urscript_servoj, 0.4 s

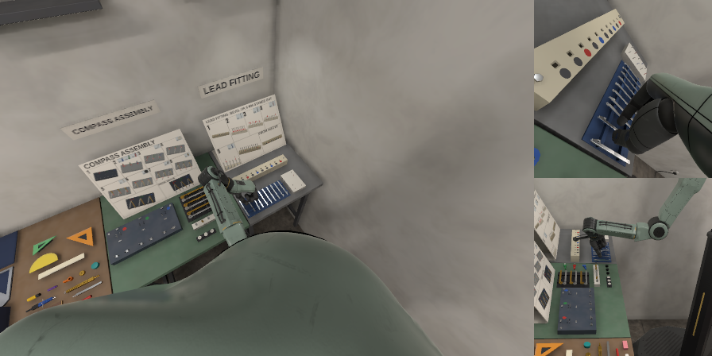R joints -42 19 76 -40 -110 76, 499 212 835, -23 -23 -95, 66 -75 2, 1, tips 19 42 148, 21 71 150, 8 53 89, -13 49 80. Torso joints 721. Base. Head 14 56. Camera 99 18 1689, 54 14 -83, 25 -97 0
servoj([-0.7403, 0.3284, 1.3347, -0.7068, -1.9156, 1.3255])
rq_move(254)
set_thumb([0.019, 0.042, 0.148])
set_index([0.021, 0.071, 0.150])
set_middle([0.008, 0.053, 0.089])
set_ring([-0.013, 0.049, 0.080])
set_torso([0.721])
set_base([0.000, 0.000, 0.0000])
set_head([0.2501, 0.9801])

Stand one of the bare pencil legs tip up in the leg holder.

servoj([-0.7405, 0.3293, 1.3253, -0.7072, -1.9107, 1.3268])
set_index([0.022, 0.071, 0.150])
set_ring([-0.014, 0.049, 0.079])
